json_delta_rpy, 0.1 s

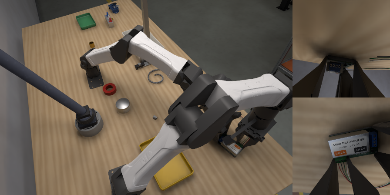R 473 -288 879, 2 -2 -100, -34 94 -2, 19. L 434 -229 865, 27 -68 -68, 93 36 1, 49. Camera 128 -466 1497, 15 62 -77, 94 -33 -8

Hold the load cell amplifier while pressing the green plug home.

{"right": {"grip": 0.12}, "left": {"grip": 0.52}}
